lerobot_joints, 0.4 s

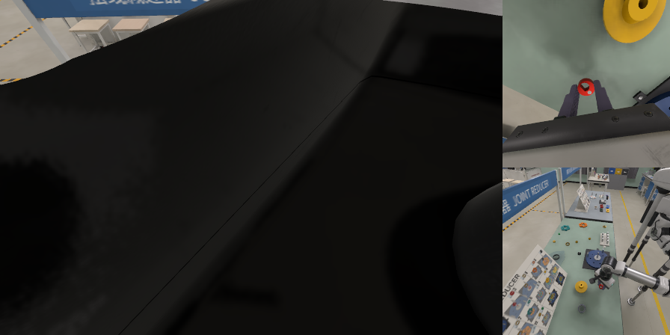R joints -54 84 92 117 97 91 113, 673 -37 850, 1 0 -100, 5 -100 0, 28. Torso joints 632. Base. Head -49 54. Camera 218 -55 1414, 38 -44 -81, -76 -65 0
{"j1.pos": -53.9, "j2.pos": 83.6, "j3.pos": 92.1, "j4.pos": 117.3, "j5.pos": 97.1, "j6.pos": 91.1, "j7.pos": 113.4, "grip.pos": 26, "t1.pos": 632.3, "forward.pos": 0.0, "left.pos": 0.0, "turn_left.pos": 0.0, "pan.pos": -49.4, "tilt.pos": 54.2}

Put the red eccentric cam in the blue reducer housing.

{"j1.pos": -46.2, "j2.pos": 85.4, "j3.pos": 88.7, "j4.pos": 125.4, "j5.pos": 93.2, "j6.pos": 93.9, "j7.pos": 92.2, "grip.pos": 0, "t1.pos": 632.3, "forward.pos": 0.0, "left.pos": 0.0, "turn_left.pos": 0.0, "pan.pos": -49.4, "tilt.pos": 54.2}
